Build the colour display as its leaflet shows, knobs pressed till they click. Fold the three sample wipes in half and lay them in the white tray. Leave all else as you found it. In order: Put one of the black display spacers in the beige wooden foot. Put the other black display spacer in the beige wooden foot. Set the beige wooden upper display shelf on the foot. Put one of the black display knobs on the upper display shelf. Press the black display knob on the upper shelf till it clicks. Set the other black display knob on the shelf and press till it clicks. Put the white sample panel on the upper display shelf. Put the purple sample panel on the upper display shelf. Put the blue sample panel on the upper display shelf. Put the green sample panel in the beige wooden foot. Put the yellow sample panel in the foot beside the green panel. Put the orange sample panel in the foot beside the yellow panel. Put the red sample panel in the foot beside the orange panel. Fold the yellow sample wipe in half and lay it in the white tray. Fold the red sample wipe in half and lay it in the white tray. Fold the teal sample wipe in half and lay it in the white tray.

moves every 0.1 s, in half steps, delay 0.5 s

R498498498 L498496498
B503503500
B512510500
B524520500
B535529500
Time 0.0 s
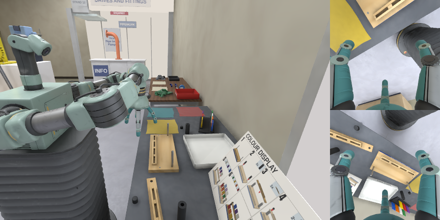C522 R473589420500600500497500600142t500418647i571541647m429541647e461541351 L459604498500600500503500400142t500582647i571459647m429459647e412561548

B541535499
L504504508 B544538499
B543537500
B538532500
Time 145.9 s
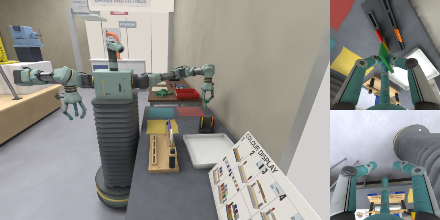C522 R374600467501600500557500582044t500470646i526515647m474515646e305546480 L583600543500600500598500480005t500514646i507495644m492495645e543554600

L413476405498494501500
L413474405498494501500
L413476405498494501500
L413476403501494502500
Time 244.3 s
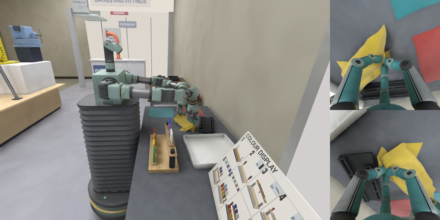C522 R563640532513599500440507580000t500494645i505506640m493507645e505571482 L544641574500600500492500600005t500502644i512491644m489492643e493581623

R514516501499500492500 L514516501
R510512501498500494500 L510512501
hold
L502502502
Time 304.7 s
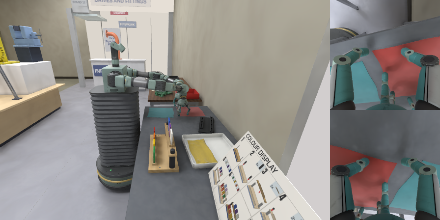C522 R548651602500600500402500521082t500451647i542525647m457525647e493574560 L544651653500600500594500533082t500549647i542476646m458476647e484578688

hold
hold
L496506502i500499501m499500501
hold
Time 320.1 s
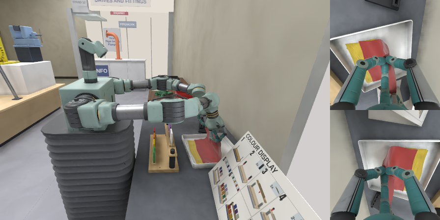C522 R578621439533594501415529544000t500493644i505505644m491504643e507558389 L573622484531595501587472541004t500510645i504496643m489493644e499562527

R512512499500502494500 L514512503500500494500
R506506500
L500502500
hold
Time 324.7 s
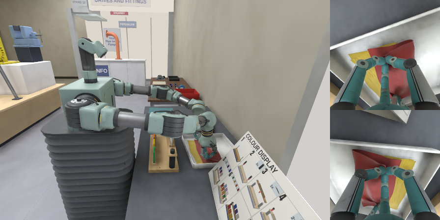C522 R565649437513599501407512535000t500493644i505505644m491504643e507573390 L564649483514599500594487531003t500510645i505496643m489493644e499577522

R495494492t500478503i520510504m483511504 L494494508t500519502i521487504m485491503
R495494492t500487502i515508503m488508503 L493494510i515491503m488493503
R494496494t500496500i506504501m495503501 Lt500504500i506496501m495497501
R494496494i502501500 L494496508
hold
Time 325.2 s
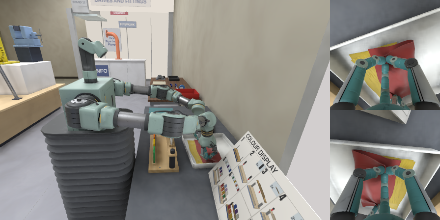C522 R565649437514599501407512535006t500488644i508506643m489505643e507573389 L564649483514599500594487531008t500513645i508496643m488494644e499577522

R496496496 L496496504
hold
hold
hold
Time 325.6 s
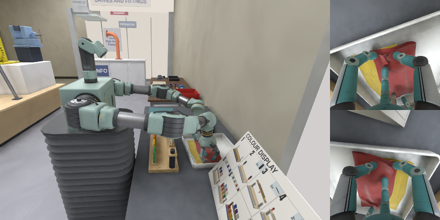C522 R565649436514599501407512535042t500471647i525515647m475514647e507572387 L564649484514599500594487531042t500529647i525485647m475486647e498576524

R496488500 L496488500500498500500
R496478500500502502500 L496478500500496502500
R496464500500504504500 L494462500500492504500
R496452500502506506500 L494452500498490504500
R496444500502508506500 L494444498498488504500
R494442502502508506500 L494444500498488506500
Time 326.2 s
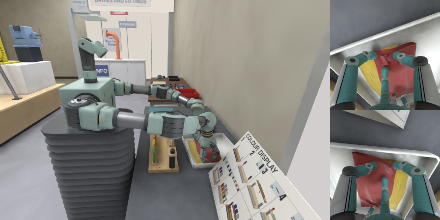C522 R565648435514599501407512535042t500471647i525515647m475514647e507572387 L564648485514599500594487531042t500529647i525485647m475486647e498576525

R496450502500506504500 L496450500
R496464502500504504500 L494464500500492504500
R496478500 L496476498500496502500
hold
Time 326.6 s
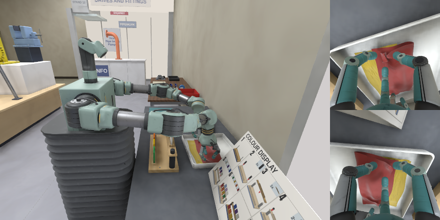C522 R565644435512599500408511537042t500471647i525515647m475514647e507570387 L563644485512599501593488534042t500529647i525485647m475486647e499574525

hold
hold
hold
R496502500502500498500
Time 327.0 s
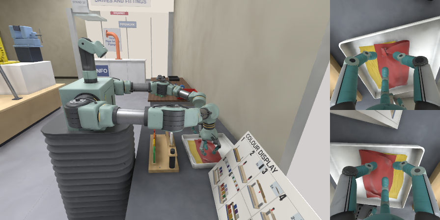C522 R564637435509600501409508540042t500471647i525515647m475514647e507565388 L563637485510600500592491539042t500529647i525485647m475486647e499569525

R496506500504502494500
R494514498508502493500
R492518495511504491500
R492522495513504489500
R492524497515504487500
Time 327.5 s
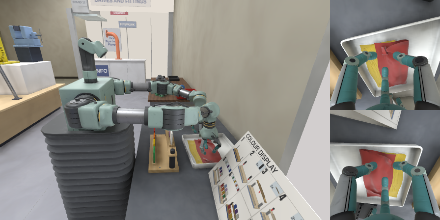C522 R564636435508600501409507541042t500471647i525515647m475514647e507564388 L563635484509600500591492540042t500529647i525485647m475486647e499568524

R494524498515504487500 L496498502
R494524498515504489500
R496524500
R496524500
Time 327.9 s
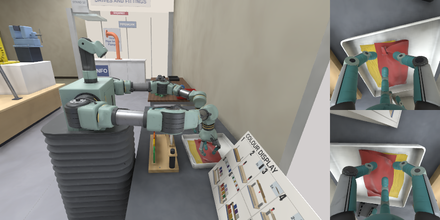C522 R564638435512599505410509542042t500471647i525515647m475514647e507566384 L563635484509600500591492540042t500529647i525485647m475486647e499568524

R496524502502500498500
R498524502
R504518504500500498500
R509512509
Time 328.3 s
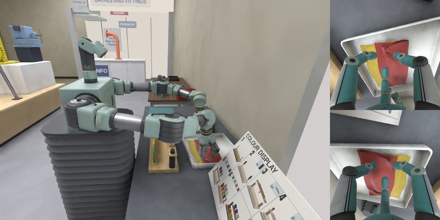C522 R564643435519597513412512545042t500471647i525515647m475514647e505572376 L563635485509600500591492540042t500529647i525485647m475486647e499568524

R515506513
R517500515
R519496515
R519492513
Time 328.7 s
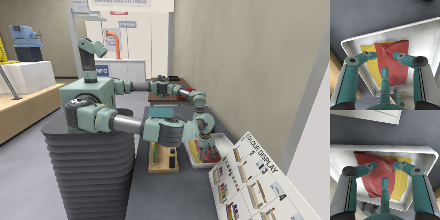C522 R564647435520597513412512545042t500471647i525515647m475514647e505574376 L563636485509600500591492540042t500529647i525485647m475486647e499568524

R517492513
R513490511
R511492509
R508492506
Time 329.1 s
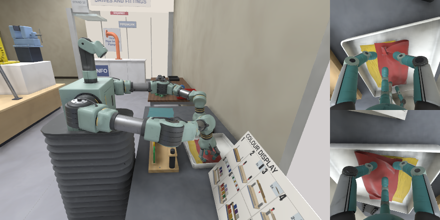C522 R566648437520597513412512545042t500471647i525515647m475514647e505575379 L563636485509600500591492540042t500529647i525485647m475486647e499568524

hold
hold
hold
hold
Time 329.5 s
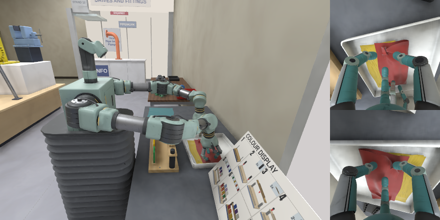C522 R569647439520597513412512545042t500471647i525515647m475514647e506575383 L563636485509600500591492540042t500529647i525485647m475486647e499568524

L500500500496496498500
R498498502 L506506498494494496500
L512514497489490491500
R500498502 L516518497485486487500
L518522497483482485500
R500496502 L518522497483482485500
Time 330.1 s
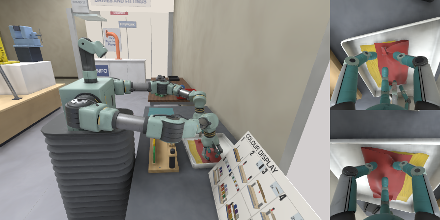C522 R571647440520597513412512545042t500471647i525515647m475514647e506575385 L563636485509600500591492540042t500529647i525485647m475486647e499568524

R500496502 L514526497485486487500
R500498502 L512528497
R500498502 L506530498
L504526498498498498500
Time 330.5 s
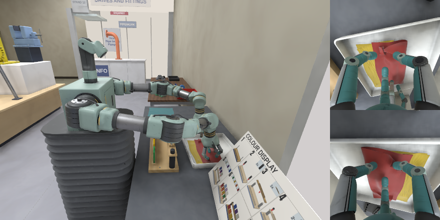C522 R571647440520597513412512545042t500471647i525515647m475514647e507575385 L565638484513599496589490544042t500529647i525485647m475486647e499571526

L500520498
R498498500 L498514498
hold
hold
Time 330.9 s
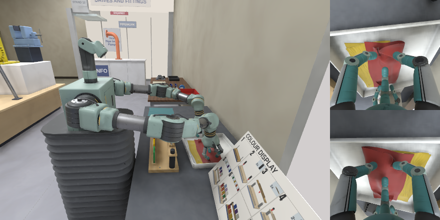C522 R571647440521597513412512545042t500471647i525515647m475514647e507575386 L568642483520597489584488552042t500529647i525485647m475486647e497576529

R498496500 L496500500
hold
hold
hold
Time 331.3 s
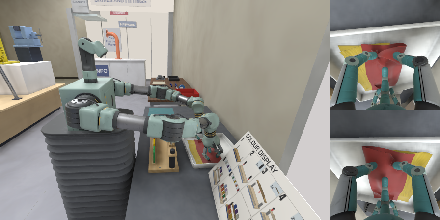C522 R572647441520597513412512545042t500471647i525515647m475514647e507576387 L569646483521597489584488553042t500529647i525485647m475486647e497579528

hold
R496502500 L498504500
R496508500 L498510500
R498510500 L498516500
R498510500 L498516498
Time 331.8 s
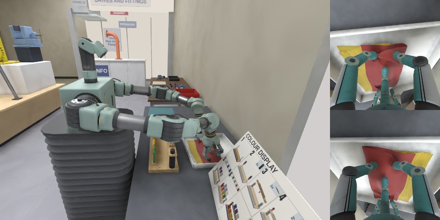C522 R572647441520597513412512545042t500471647i525515647m475514647e507576387 L569647483521597489584488553042t500529647i525485647m475486647e497579528

R498506500
R498504502 L496504500
L496496500
Li502499501
R496500500 L496498500
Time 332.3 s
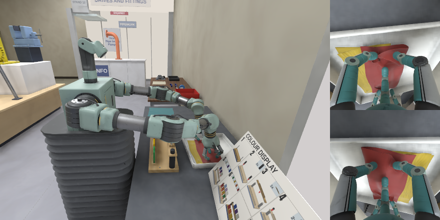C522 R572648441520597513412512545042t500471647i525515647m475514647e507576387 L569648483521597489584488553041t500529647i524486646m475486647e497580527

hold
L496500500i502498501
Li503498501
hold
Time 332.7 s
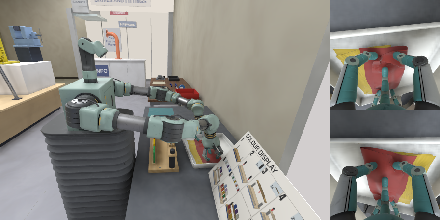C522 R572649441521597513412512545042t500471647i525514647m475514647e507577388 L569649483521597489584488553041t500529647i524486646m475486647e497581527

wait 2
R494500496 L494500502i503497501
R490500493 L492500503
R489500491 L490502505i504497501
R487500491i502501501 L490502505
R487502491i503502501 L490502505
R487502491 L490502507i505497502
R487502491i504502501 L490502507
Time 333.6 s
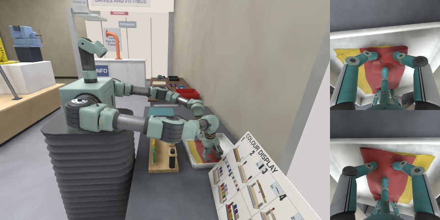C522 R572650440520597513412512545041t500471647i524514646m475514647e507577388 L569650483521597489584488553041t500529647i524486646m475486647e497581527

R487502491i505502502 L490502507i506497502
R487502491i506502502 L490504507
R487502489i507503502 L490504507i508498503
R487502489i508503503 L490504507
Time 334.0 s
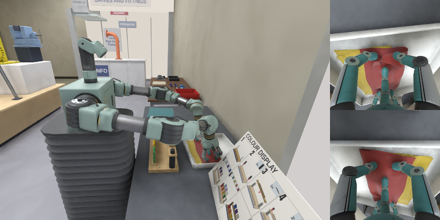C522 R570650439521597513412512545040t500471647i522514646m475514647e506577385 L568650483521597488584488553041t500529647i523486646m475486647e497581529

R487504489i509503503 L489504509i509498503
R487504489i510503503 L489504509i510497503
R487504489i511503503 L489504509i511497503
R487504487i512503503 L489504509i512497503
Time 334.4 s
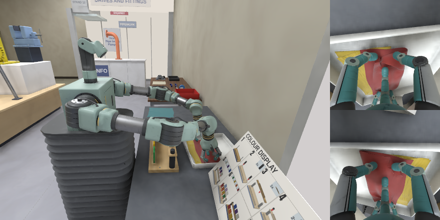C522 R569650438521597514412512545039t500471647i521514645m475514647e506577383 L567650484521597488584488553041t500529647i522485646m475486647e496581530

R489504489i513503504 Li513497503
Ri514503504
Ri515504504 Li514497503
Ri516504504
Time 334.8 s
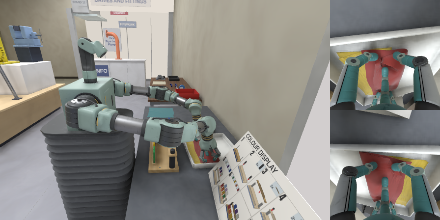C522 R567650437521597514412512545039t500471647i521514645m475514647e506577380 L566650485521597488584488553040t500529647i522486646m475486647e496581532

L496506504i514496503
Ri517504504 Li514496503
Ri518504504 Li515496503
hold
